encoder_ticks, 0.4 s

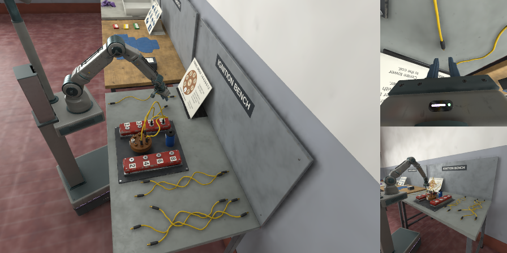R joints 25 43 6 102 29 21 -68, 626 -158 96, 36 12 -93, -34 94 -1, 23. Torso joints 563. Base. Camera -128 -1338 1210, 47 53 -71, 80 -59 9
2334,2538,2115,3205,2383,2284,1277,23,563,0,0,2048

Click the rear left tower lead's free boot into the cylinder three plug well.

2368,2575,2155,3199,2389,2255,1235,23,563,0,0,2048
